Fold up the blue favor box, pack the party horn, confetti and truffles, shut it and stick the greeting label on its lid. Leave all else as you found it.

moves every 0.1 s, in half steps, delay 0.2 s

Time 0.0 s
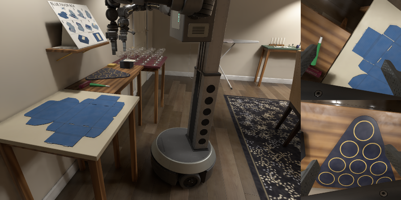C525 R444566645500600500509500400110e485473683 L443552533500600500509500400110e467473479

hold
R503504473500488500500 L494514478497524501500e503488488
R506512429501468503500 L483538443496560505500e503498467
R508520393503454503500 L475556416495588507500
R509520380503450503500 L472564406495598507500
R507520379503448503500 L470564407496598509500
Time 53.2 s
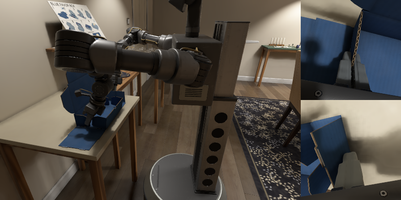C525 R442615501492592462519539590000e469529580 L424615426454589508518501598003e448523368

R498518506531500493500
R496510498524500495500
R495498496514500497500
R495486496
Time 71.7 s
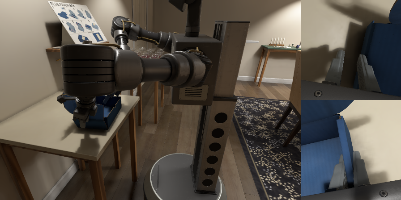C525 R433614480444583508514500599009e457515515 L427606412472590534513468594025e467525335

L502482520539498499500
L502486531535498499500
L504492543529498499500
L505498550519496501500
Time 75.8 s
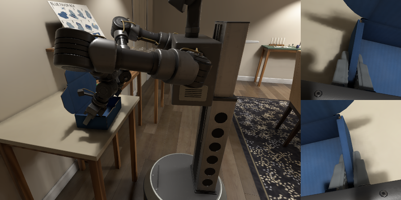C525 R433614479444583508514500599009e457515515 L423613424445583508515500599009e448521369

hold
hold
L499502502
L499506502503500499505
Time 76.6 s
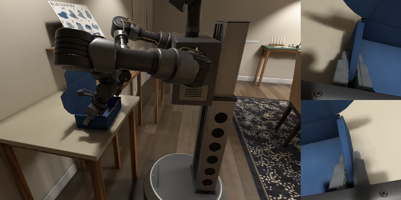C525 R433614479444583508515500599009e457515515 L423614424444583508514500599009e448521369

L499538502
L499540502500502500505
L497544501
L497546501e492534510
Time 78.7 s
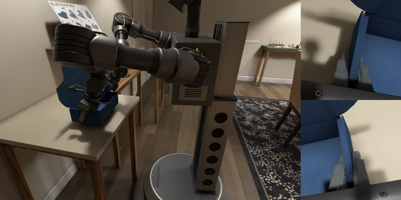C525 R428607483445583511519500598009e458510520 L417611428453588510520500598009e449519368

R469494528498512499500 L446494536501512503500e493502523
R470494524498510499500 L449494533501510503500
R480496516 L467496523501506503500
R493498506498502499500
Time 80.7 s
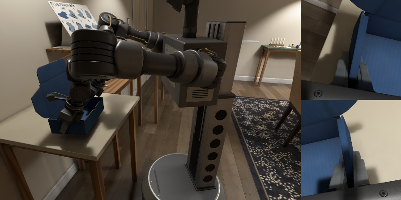C525 R412605454443582503506500600009e441510498 L409609398452588503506500600009e469521348

R502500496 B507501584
L500500500 B508501585
B508501587
B508501587
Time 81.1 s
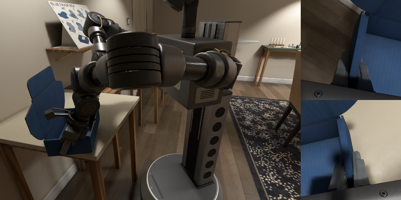C525 R415605421444582490483500599009e433510471 L424609366453588492484500599009e494521330

B508501589
L502498501 B508501587
B508501587
B508501586
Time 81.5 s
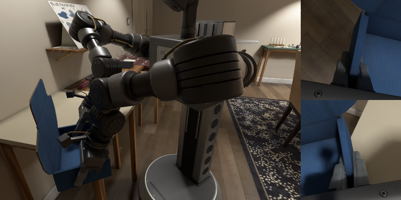C525 R426605387448582477459500591009e432510439 L449609335456588481460500591009e525521318

B507501584
B507501580
B507501576
B506501569
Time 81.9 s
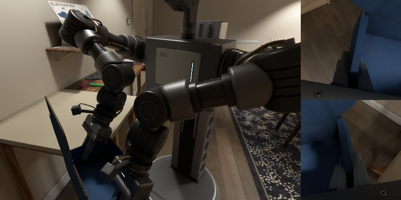C525 R445605356456582465438500579009e438510408 L480609312462588471438500579009e558521314

R499500502 B505501565
L497498503 B505501559
B505501553
B504501547
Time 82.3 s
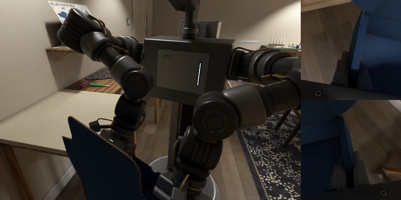C525 R466605335464582456423500564009e448510385 L509609299469588463424500565009e585521317

B503501539
R499500502 L497500501 B503501531
B502500523
R499500502 L496500500 B501500515
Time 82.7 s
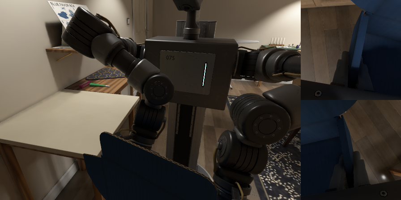C525 R482605324470582452415500553009e458510371 L530609294474588459416500553009e603521322

L494498500 B500500508
R498498504 L496498500 B497500503
B489500500
B478500500
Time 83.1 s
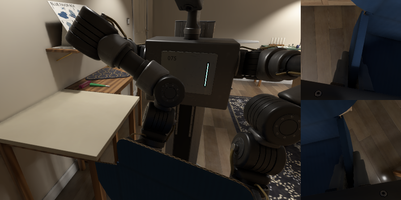C525 R488605320472582451413500549009e462510366 L537609293476588458413500549009e609521324

B468500502
L502494505497500501500 B459500504
B451500504
B443500503
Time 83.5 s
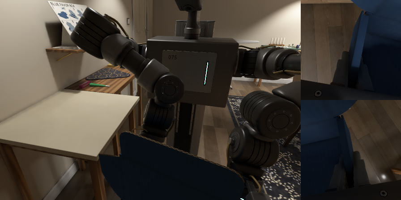C525 R489606328472583451413500550009e463510374 L538609300476588459413500550009e610521332

B437500502
B432500502
B430500502
B427500502
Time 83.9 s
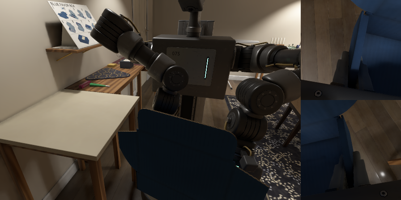C525 R496605350472583451413500549009e470510395 L545609322476588459413500550009e617521353

B427500502
B428500502
B432499501
B435499501
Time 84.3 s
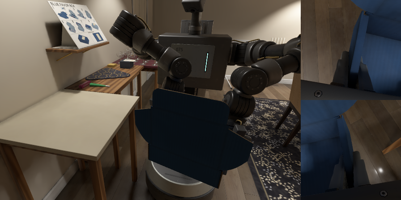C525 R505605378472582451413500549009e479510423 L554609350476588458413500550009e626521382

B440500500
B448500499
R501502498503498497500 B455500500
R501502498 B464499501
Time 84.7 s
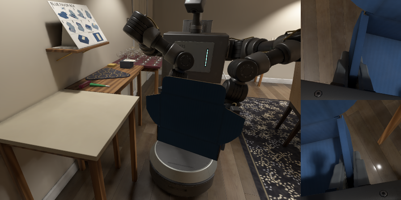C525 R513605404472582450413500549009e487510449 L562609376476588458413500549009e634521407

B474500500
B485500499
B494500497
B499500492
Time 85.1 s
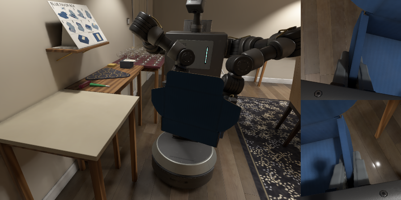C525 R518605419473583451413500549009e491510463 L567609391476588458413500549009e638521423

B501500482
B501500471
R498498504 L495498502 B500500461
B500500451
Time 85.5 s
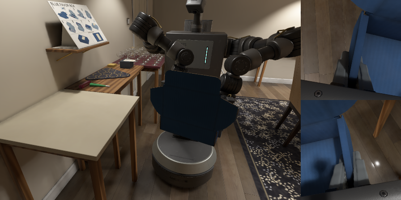C525 R516605421472583451414500550009e490510466 L564609392475588459414500551009e636521423

L494498500497502501500 B501500442
R499500502 B501500434
L496500500 B501500428
B501500424
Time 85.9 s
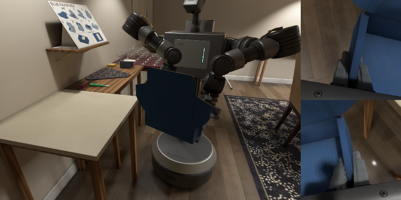C525 R499605430466583456421500561009e479510478 L543609395470588463421500562009e619521416

R501498503 B501500420
B501500417
B501500415
B501500414
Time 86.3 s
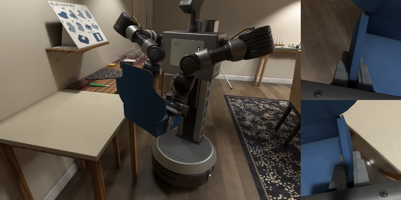C525 R474605448457583464436500577009e465510500 L510609405463588470437500577009e588521409

B501500415
B501500419
B501500424
B501500431
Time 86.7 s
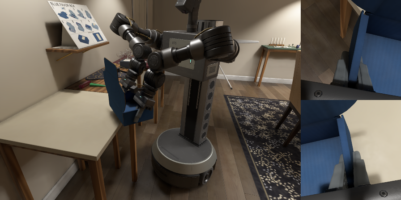C525 R452605475450583475456500590009e456510527 L476609424457588480457500590009e554521410

R503498499501498498500 B501500437
R503500499 B500500446
B500500455
R503500497 L501498498 B501500465
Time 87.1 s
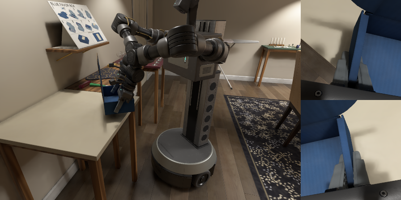C525 R439605501446583486475500597009e454510552 L453609447454588489476500597009e525521417

L501498498 B501500475
R502500496 B500500486
R504500495 L501500498
Re503494497 L503498499
